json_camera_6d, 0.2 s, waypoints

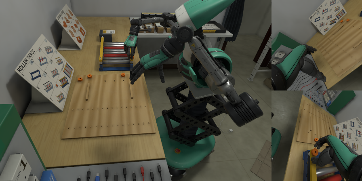R -26 -242 1275, -5 79 62, -33 57 -75, 38, tips 15 20 124, 24 73 126, 7 74 126, -10 40 66, -22 39 59. L 49 -44 718, -4 79 62, 100 6 -2, 96, tips 15 12 123, 21 -106 124, 4 -106 125, -13 -107 122, -28 -104 102. Base. Camera 710, 4 -78 -62
{"right": {"position": [-0.026, -0.242, 1.275], "rotation": [0.942, 0.242, -0.234, -0.332, 0.570, -0.752], "gripper": 0.038, "thumb": [0.015, 0.020, 0.124], "index": [0.024, 0.073, 0.126], "middle": [0.007, 0.074, 0.126], "ring": [-0.010, 0.040, 0.066], "little": [-0.022, 0.039, 0.059]}, "left": {"position": [0.049, -0.044, 0.718], "rotation": [0.054, -0.614, 0.788, 0.998, 0.063, -0.019], "gripper": 0.096, "thumb": [0.015, 0.012, 0.123], "index": [0.021, -0.106, 0.124], "middle": [0.004, -0.106, 0.125], "ring": [-0.013, -0.107, 0.122], "little": [-0.028, -0.104, 0.102]}, "base": [0.000, 0.000, 0.000]}

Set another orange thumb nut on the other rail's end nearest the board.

{"right": {"position": [-0.039, -0.246, 1.234], "rotation": [0.942, 0.241, -0.234, -0.332, 0.570, -0.751], "gripper": 0.038, "thumb": [0.014, 0.020, 0.124], "index": [0.024, 0.074, 0.125], "middle": [0.007, 0.075, 0.125], "ring": [-0.010, 0.041, 0.064], "little": [-0.021, 0.039, 0.060]}, "left": {"position": [0.048, -0.044, 0.718], "rotation": [0.045, -0.612, 0.790, 0.998, 0.060, -0.011], "gripper": 0.096, "thumb": [0.015, 0.012, 0.123], "index": [0.021, -0.106, 0.124], "middle": [0.004, -0.106, 0.125], "ring": [-0.013, -0.107, 0.122], "little": [-0.028, -0.104, 0.102]}, "base": [0.000, 0.001, 0.000]}
